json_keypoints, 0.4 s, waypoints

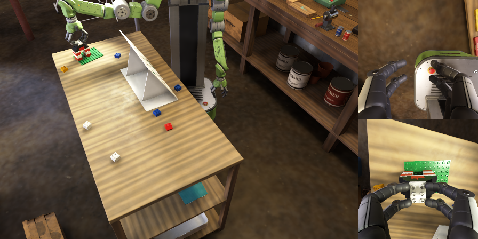R 220 -717 909, 1 0 -100, -62 79 0, 26, tips 18 -22 129, 18 20 129, -18 20 130, -18 -21 130. L 249 206 442, 0 0 -100, 0 -100 0, 49, tips 18 33 146, 18 -33 146, -18 -33 146, -18 33 146. Base. Camera 1816 -148 1865, -68 2 -73, 5 100 -2
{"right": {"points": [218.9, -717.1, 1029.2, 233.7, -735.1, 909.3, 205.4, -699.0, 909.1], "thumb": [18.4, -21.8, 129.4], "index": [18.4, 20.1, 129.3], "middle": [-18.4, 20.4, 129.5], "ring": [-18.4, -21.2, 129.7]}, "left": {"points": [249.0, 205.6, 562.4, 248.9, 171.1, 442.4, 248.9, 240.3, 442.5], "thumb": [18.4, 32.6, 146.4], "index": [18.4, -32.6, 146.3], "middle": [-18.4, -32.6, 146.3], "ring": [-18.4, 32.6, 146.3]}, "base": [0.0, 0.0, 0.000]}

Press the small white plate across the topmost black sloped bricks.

{"right": {"points": [219.1, -717.1, 1028.8, 235.6, -737.5, 908.8, 203.3, -696.3, 908.8], "thumb": [18.4, -24.5, 129.3], "index": [18.4, 23.9, 129.3], "middle": [-18.4, 24.2, 129.5], "ring": [-18.4, -23.8, 129.7]}, "left": {"points": [249.0, 205.8, 562.4, 248.9, 170.9, 442.5, 248.9, 240.6, 442.4], "thumb": [18.4, 32.9, 146.5], "index": [18.4, -33.3, 146.1], "middle": [-18.4, -33.3, 146.1], "ring": [-18.4, 33.3, 146.1]}, "base": [0.0, 0.1, 0.000]}
